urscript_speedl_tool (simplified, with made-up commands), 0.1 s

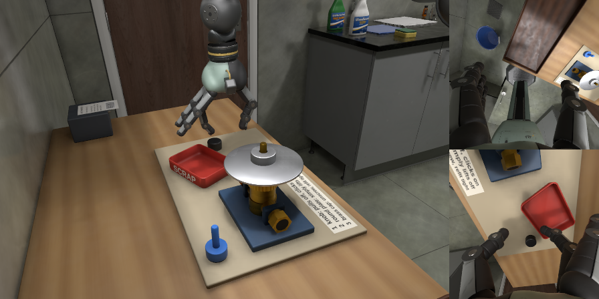R -9 308 648, 1 100 0, -98 1 -21, 54, tips 0 -36 144, 23 102 129, 0 36 147, -23 102 129. L 237 36 95, 0 100 0, -69 0 73, 126, tips 0 76 145, 23 -74 147, 0 -74 147, -23 -74 147. Camera 428, -2 50 87, 100 5 0

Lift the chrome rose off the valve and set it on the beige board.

right: speedl(in_tool([0.213, -0.017, -0.093, -0.01, -0.02, -0.44]), a=5)
right: rq_move(144)
right: set_thumb([0.000, 0.000, 0.000])
right: set_index([0.000, 0.000, 0.000])
right: set_middle([0.000, 0.000, 0.000])
right: set_ring([0.000, 0.000, 0.000])
left: speedl(in_tool([0.000, 0.000, 0.000, 0.00, 0.00, 0.00]), a=5)
left: rq_move(0)
left: set_thumb([0.000, 0.000, 0.000])
left: set_index([0.000, 0.000, 0.000])
left: set_middle([0.000, 0.000, 0.000])
left: set_ring([0.000, 0.000, 0.000])
